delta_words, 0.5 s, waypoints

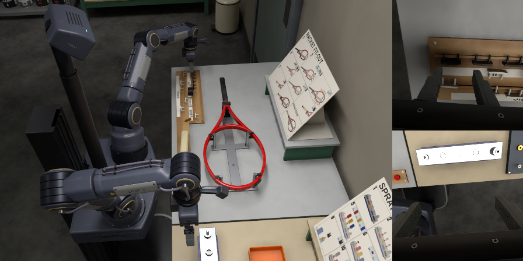R -43 885 514, 0 100 0, 5 0 -100, 110. L -57 1173 1613, 0 100 -1, 0 -1 -100, 44. Base. Camera 1231, -2 72 70, 100 3 0

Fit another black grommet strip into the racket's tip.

R right 0 L left 4 down 15 away 14 ccw 1 B500500500
